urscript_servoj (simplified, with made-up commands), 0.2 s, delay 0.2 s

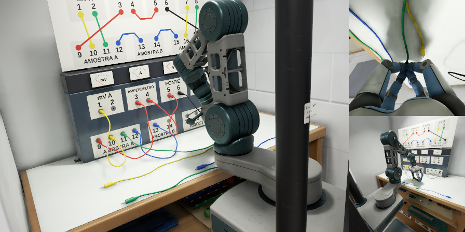R joints -13 13 -5 140 39 46 34, 414 -125 58, -14 -44 -89, 49 -81 33, 1, tips 0 -12 157, 13 0 157, 0 8 156, -9 0 155. Torso joints 581. Base. Camera -341 549 441, 83 -49 -28, -53 -84 -10
servoj([-0.2271, 0.2278, -0.0846, 2.4515, 0.6861, 0.8001, 0.5934])
rq_move(253)
set_thumb([0.000, -0.012, 0.157])
set_index([0.013, 0.000, 0.157])
set_middle([0.000, 0.008, 0.156])
set_ring([-0.009, 0.000, 0.155])
set_torso([0.581])
set_base([0.000, 0.000, 0.0000])

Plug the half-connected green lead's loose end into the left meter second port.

servoj([-0.3319, 0.1466, -0.2778, 2.4233, 0.8671, 0.9384, 0.3154])
rq_move(255)
set_thumb([0.000, 0.011, 0.142])
set_index([-0.021, 0.000, 0.132])
set_middle([0.000, -0.023, 0.132])
set_ring([0.022, 0.000, 0.132])
set_base([0.000, 0.000, 0.0004])
